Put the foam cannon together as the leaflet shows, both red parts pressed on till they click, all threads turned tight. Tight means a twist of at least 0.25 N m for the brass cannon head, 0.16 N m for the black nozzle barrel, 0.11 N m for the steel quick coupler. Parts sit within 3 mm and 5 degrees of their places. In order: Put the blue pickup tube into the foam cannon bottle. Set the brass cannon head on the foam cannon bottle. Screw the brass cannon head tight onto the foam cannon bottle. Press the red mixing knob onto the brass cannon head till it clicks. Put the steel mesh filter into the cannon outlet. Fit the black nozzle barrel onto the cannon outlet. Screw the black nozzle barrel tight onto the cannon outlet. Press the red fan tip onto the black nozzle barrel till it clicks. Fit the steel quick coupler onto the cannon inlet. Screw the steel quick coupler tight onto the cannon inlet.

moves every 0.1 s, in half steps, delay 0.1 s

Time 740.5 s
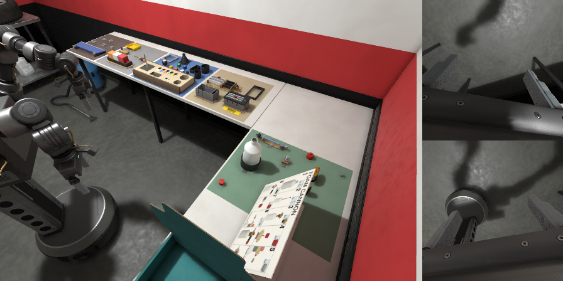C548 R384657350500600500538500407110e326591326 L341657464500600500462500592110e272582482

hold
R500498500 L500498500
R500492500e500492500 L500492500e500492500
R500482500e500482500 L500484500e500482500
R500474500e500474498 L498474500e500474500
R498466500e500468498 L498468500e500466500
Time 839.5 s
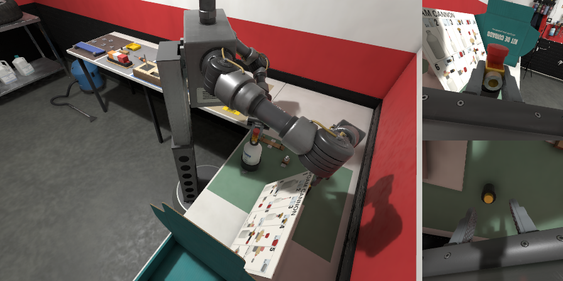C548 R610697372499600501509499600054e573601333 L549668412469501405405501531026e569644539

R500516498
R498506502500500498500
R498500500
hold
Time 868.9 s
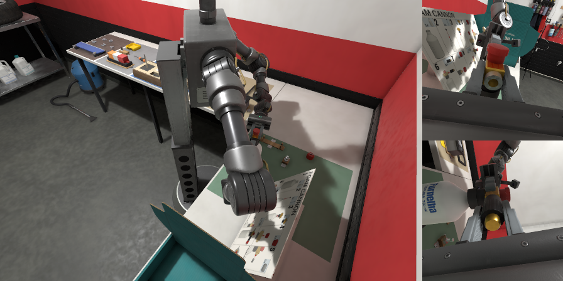C548 R545668401531497595511401493031e522607309 L549668412468500405405500532026e569644538

R500502500536498621500e504498500
R500502500536498619500
R500502500536498619500
R500502500536498619500
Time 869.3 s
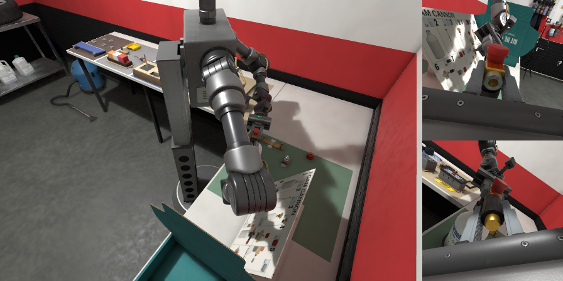C548 R545668401531497595574437474031e522607309 L549668412468500405405500532026e569644539

R498502502536498619500
R500500502538496622500
R500500502538498622500
R500500502538498620500
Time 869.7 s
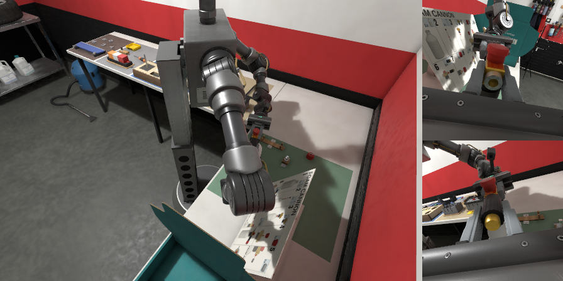C548 R545668401531497595591530471031e521607309 L549668412468500405405500532026e569644539

R500500502538498622500
R500500500538498622500
R500500500538498620500e504498500
R500500500538498622500
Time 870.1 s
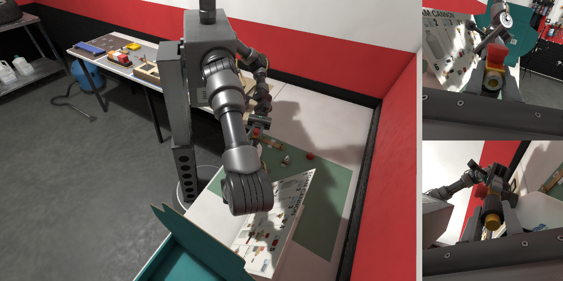C548 R545668401531497595537592491031e521607309 L549668412468500405405500532026e569644538

R500500500536498619500
R500500500536498619500
R500500500536498619500
R500500500528498597500
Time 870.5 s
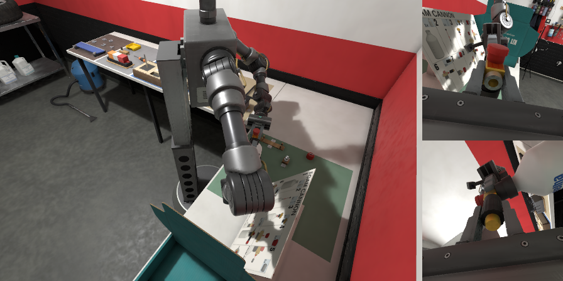C548 R545668401531497595466593514031e521607309 L549668412468500405405500532026e568644538

R500500502514500551500
hold
hold
hold
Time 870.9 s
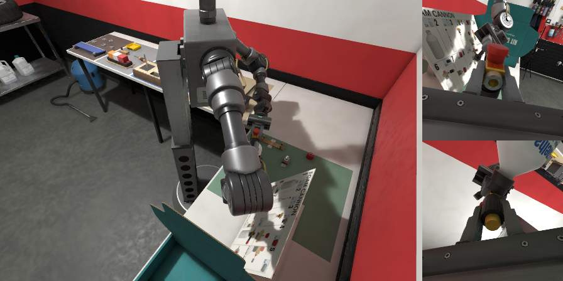C548 R545668401532497595431568525031e521607309 L549668412468500405405500532026e568644539

R498500500498500502510
R498500500498500502507
hold
hold
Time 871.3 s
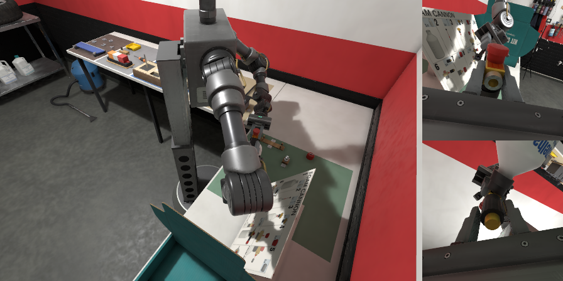C548 R545668401532498595430567524038e520607308 L549668412469500405405500531026e569644539

R500500502492502475500
R500500502478502430500
R500500502466502397500
R500500500462502382500e508500501
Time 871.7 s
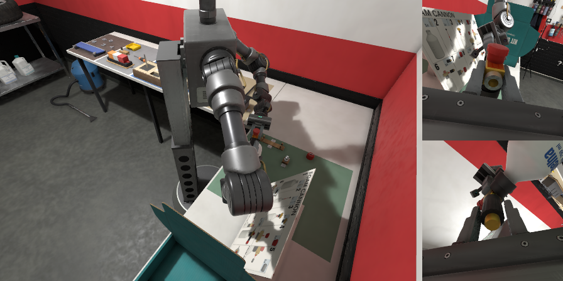C548 R545668401532498595463592514038e520607309 L549668412468500405405500532026e569644538

R498500500462502382500
R500500500462502382500
R500500502460502380500
R500500502460502380500
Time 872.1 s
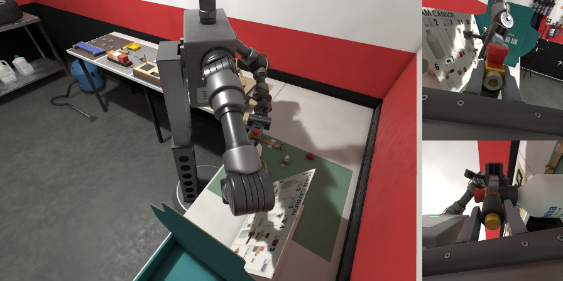C548 R545668401532498595542590488038e521607309 L549668412468500405405500532026e569644539

R498500502460502378500
R498500500462502380500
R500500500462502380500
R500500500462504380500e508500501
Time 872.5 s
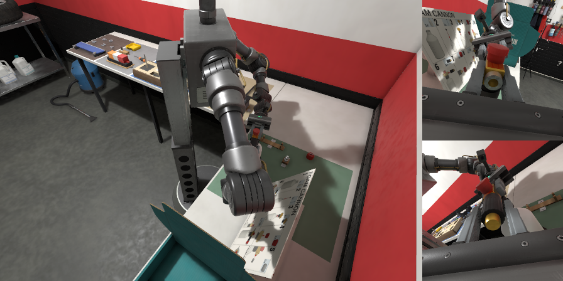C548 R545668401531498595593523470038e521607309 L549668412469500405405500531026e569644539

R500500502462504380500
R500500502460502380500
R500500502460502380500
R500498500460502380500
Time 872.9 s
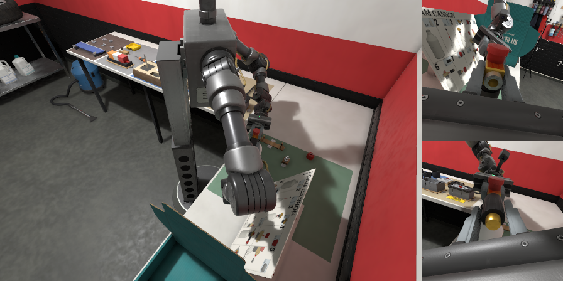C548 R545668401531498595576440474038e522607309 L549668412468500405405500532026e569644539

R500498500462502380500
R500498500462502380500
R500500502462502380500
R500500502462504380500
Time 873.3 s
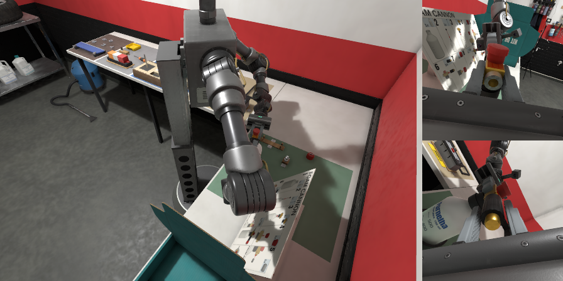C548 R545668401531498595516401493038e522607309 L549668412468500405405500532026e569644539

R500500502462504380500e506500500
R500498500462502380500
R500498500460502380500
R498500500460502380500
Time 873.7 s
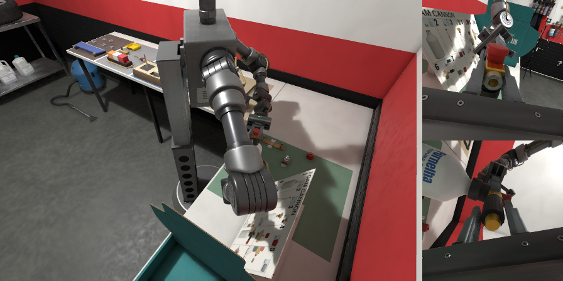C548 R545668401531498595430432522038e522607309 L549668412469500405405500531026e569644539

R498500502470502405488
R500498502484500449500
hold
hold
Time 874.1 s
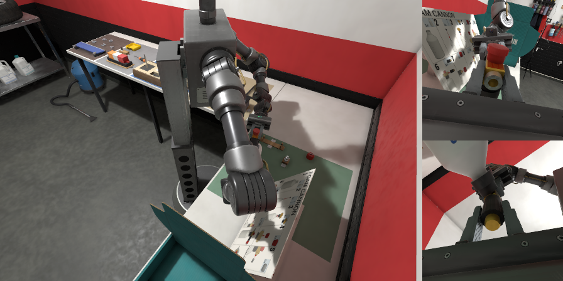C548 R545668401531498595409471529031e522607309 L549668412469500405405500531026e569644539

R500500500508500525500
R500500500522500570500
R500500500533498605500e506502502
R500500500538498618500
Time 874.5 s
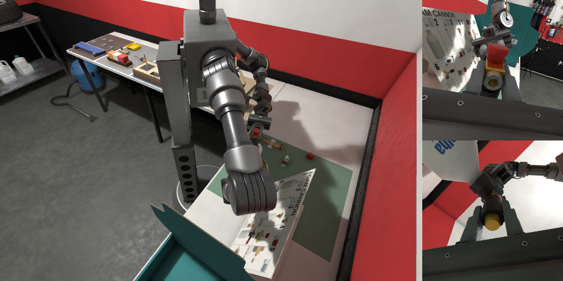C548 R545668401531498595422442524031e522607309 L549668412468500405405500532026e569644539

R500500502538498618500
R500500502538500620500
R500500500536500619500
R500500500538498622500
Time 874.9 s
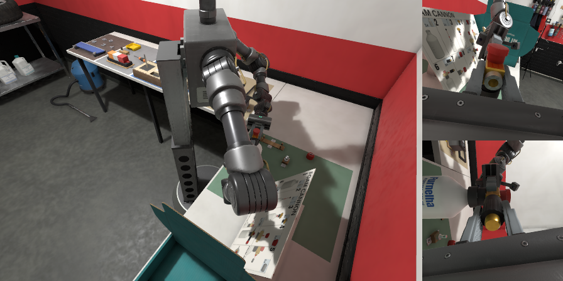C548 R545668401531497595501400497031e522607309 L549668412468500405405500532026e569644538

R500502500538498622500
R500502500536498621500
R500502500536498619500
R500502500536498619500e502500500
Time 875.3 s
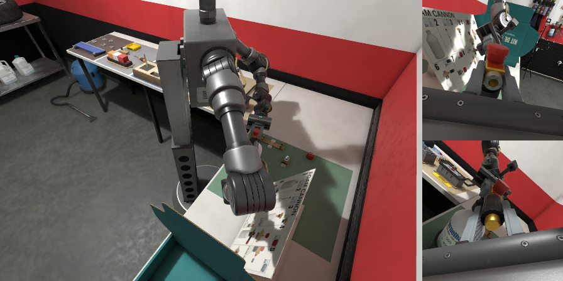C548 R545668401531497595574438474031e522607309 L549668412468500405405500532026e569644538

R500502502536498619500
R500502502536498621500
R500502502536498619500
R500500502538498620500
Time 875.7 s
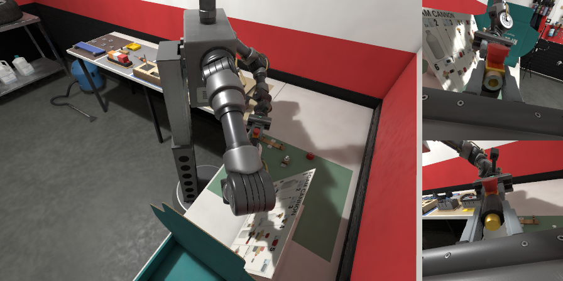C548 R545668401531497595595508469031e522607309 L549668412468500405405500532026e568644538

R500500502538498622500
R500500500538498622500
R500500502538498622500e502500500
R500500502538498622500
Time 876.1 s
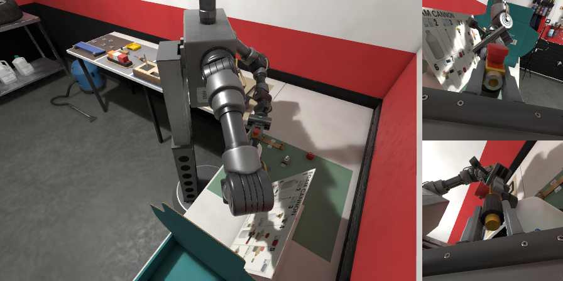C548 R545668401531497595548587487032e521607309 L549668412468500405405500532026e568644538

R500500502538498622500
R500500502538498622500
R498500502530498597500
R498500502515500555500
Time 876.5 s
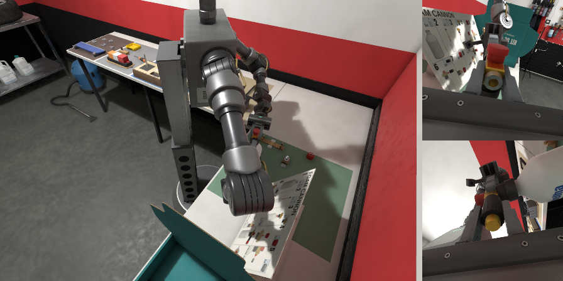C548 R545668401531497595479597510032e521607309 L549668412468500405405500532026e568644538

hold
hold
hold
R500500502500500504511
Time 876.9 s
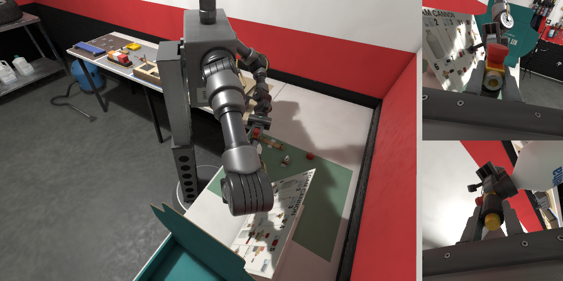C548 R545668401532498595467593514031e521607309 L549668412469500405405499531026e568644539

hold
hold
hold
R498500498500500500500
R497500490
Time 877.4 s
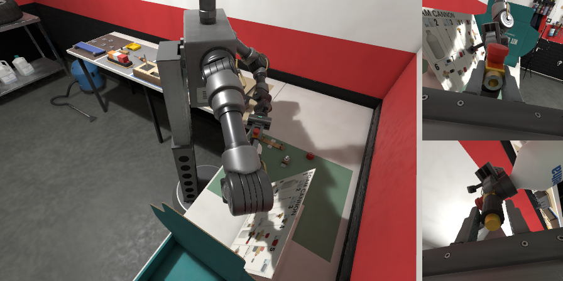C548 R545668401532498595465593513042e521607309 L549668412469500405405500531026e569644539

R492500477
R487500461
R488502447496500500500
R509508441486502499500
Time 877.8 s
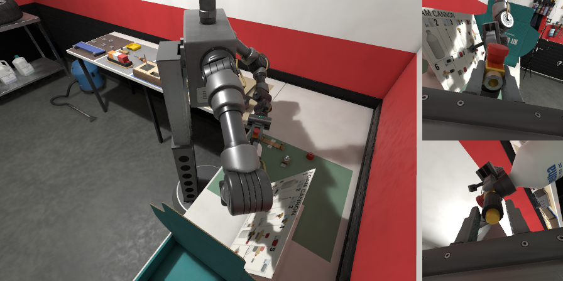C548 R544668397532498595465593514042e519605308 L549668412469500405405500531026e569644538

R538512447474504498518
R575520466460504499500
R599526486450504500500
R616532508442504499500
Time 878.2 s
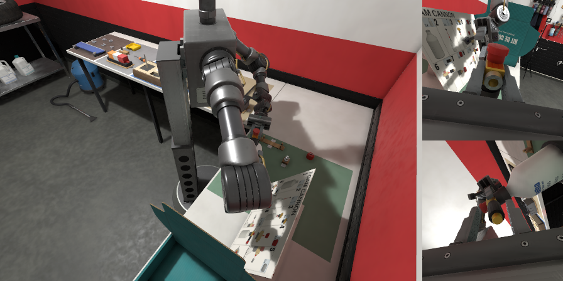C548 R553671386534517592466594495058e518593306 L549668412469500405405500531026e569644539

R616536524440502499500
R611538539442496501500
R606538551442494503500
R602540559446492504500e590556528
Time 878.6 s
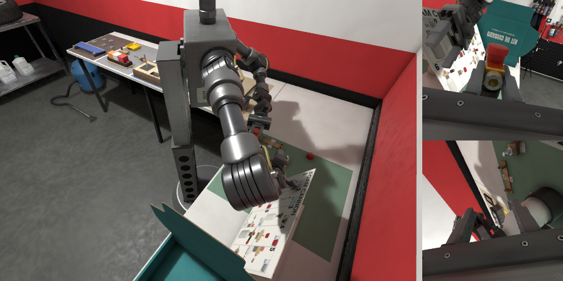C548 R576679392533552578466584458060e525596307 L549668412469500405405500531026e569644539

R595542564448490504500
R595542568450486504500
R591540570449484506500
R591538570451484508500
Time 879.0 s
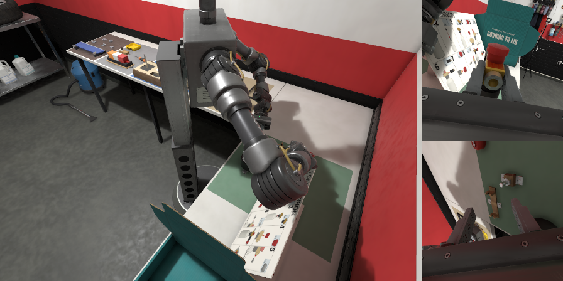C548 R594686403528575561469567432060e543606314 L549668412469500405405500531026e569644538

R589538570451482508500e664520630
R587542567453480510500e656504649
R589542562453476512500
R592544550451474516500
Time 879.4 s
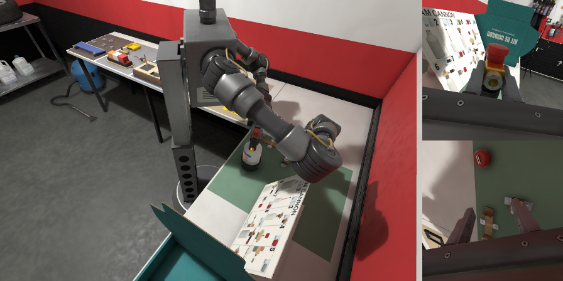C548 R612694417517592536476539411060e575611339 L549668412468500405405500532026e569644538

R589544539453474516500
R574548526461478515500
R553548512471484510500
R528542502484492505500
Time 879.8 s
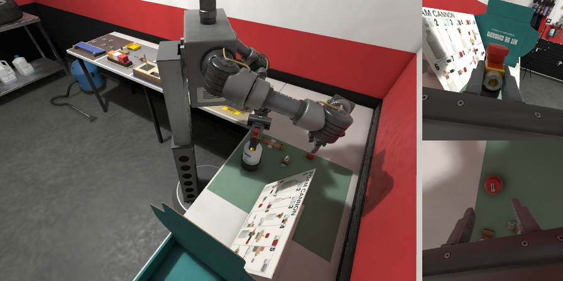C548 R631703425503600508490508401060e595610375 L549668412468500405405500532026e569644538

R508532497492496501500
hold
R498506498500500500500
hold
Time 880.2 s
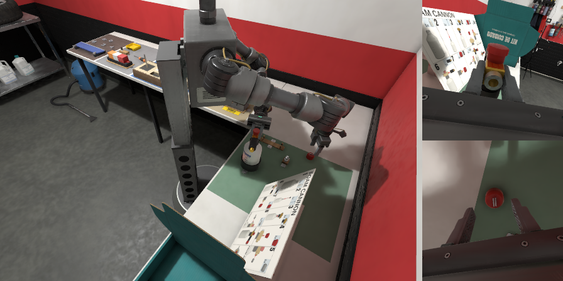C548 R634709425500600500495500400060e597612386 L549668412469500405405500531026e569644539

R500502502
hold
R498500500500500500490
R498504500
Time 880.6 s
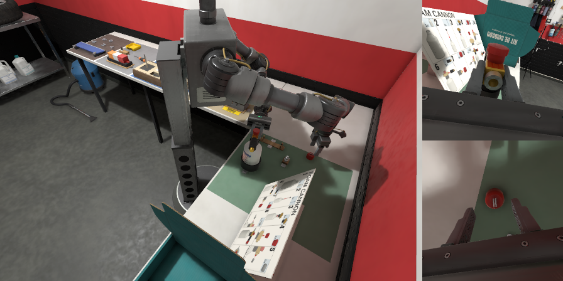C548 R634709426500600500494500400060e597613386 L549668412469500405405500531026e569644539

R498514500
R498528500
R496544498
R496550498
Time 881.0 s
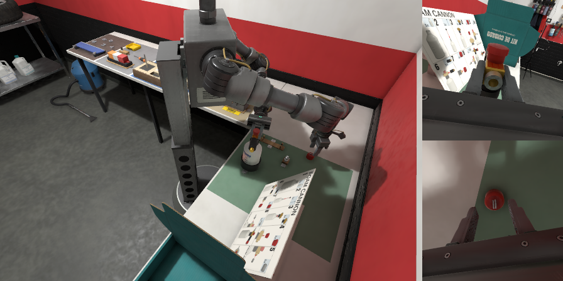C548 R634712425500600500494500400050e596614387 L549668412469500405405500531026e569644539

R496548498500502500500
R498534500
R498520500
R500510500
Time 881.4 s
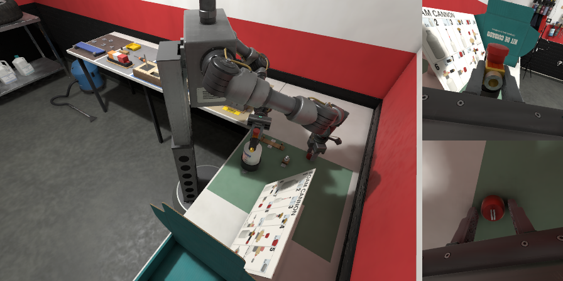C548 R634721425500600500493500400050e595620390 L549668412469500405405500531026e569644539

R500504500
hold
R500498502498500500460
R500498502498500500460
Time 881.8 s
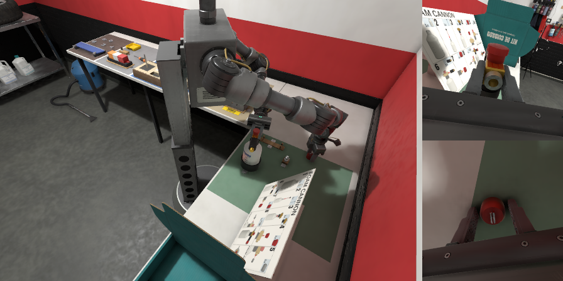C548 R634722425500600500493500400050e594621391 L549668412469500405405500531026e569644538

R500498502500500500460
R498500500500500500460
R498500500500500500490
R500500500500500500490
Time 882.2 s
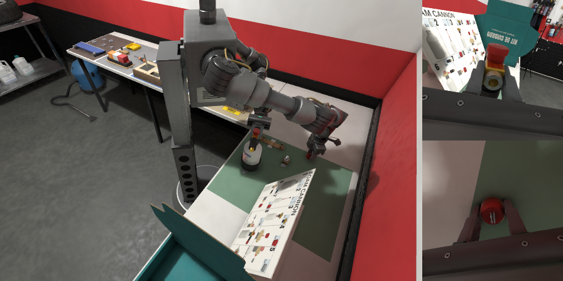C548 R634722425500600500493500400037e594621391 L549668412469500405405500531026e569644539

R500500500500500500490
hold
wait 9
R498490500e504486494
R498474502502500500500
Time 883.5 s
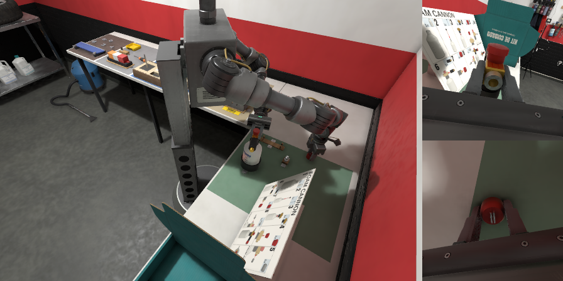C548 R633722425500600500493500400036e594621391 L549668412469500405405500531026e569644539

R494446505506500502500
R487422511509500507500
R478402520517500509500
R472392528523500512500
